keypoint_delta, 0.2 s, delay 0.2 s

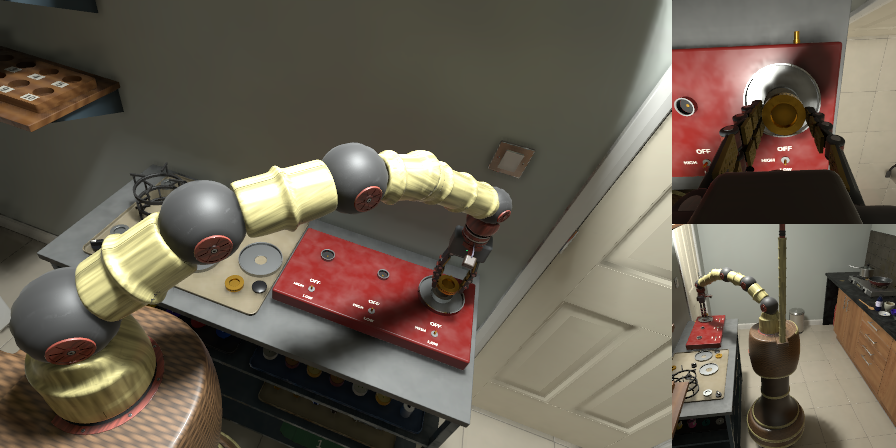R 421 780 652, 0 100 0, 95 0 -32, 58. Base. Camera 912, 10 68 73, 99 -14 0

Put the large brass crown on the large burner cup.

R499502501511501497494500502 B500500500
